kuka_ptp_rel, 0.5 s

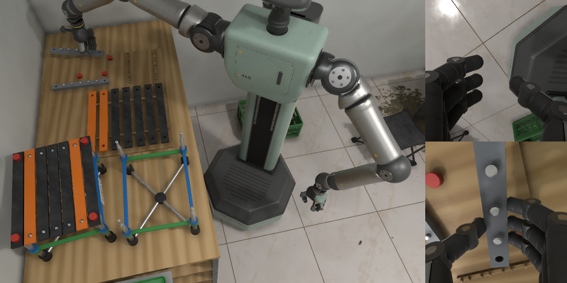R joints 3 108 -86 53 -12 54 -121, 83 -888 934, 0 0 -100, -93 -38 0, 19, tips 0 -19 143, 23 18 146, 0 18 146, -23 18 146. L joints 40 55 -132 95 -4 -31 -155, 154 354 534, 0 0 -100, 0 -100 0, 30, tips 0 25 145, 23 -23 146, 0 -23 146, -23 -23 146. Torso joints 755. Base. Camera 920 204 2050, -48 -24 -84, -45 89 0

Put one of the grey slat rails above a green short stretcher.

R: PTP_REL {A1 12.07, A2 15.23, A3 11.74, A4 28.90, A5 -23.92, A6 -15.33, A7 33.05}
R: GRIP(4.6)
L: PTP_REL {A1 0.04, A2 0.03, A3 0.00, A4 0.12, A5 -0.04, A6 -0.11, A7 0.01}
L: GRIP(30.0)
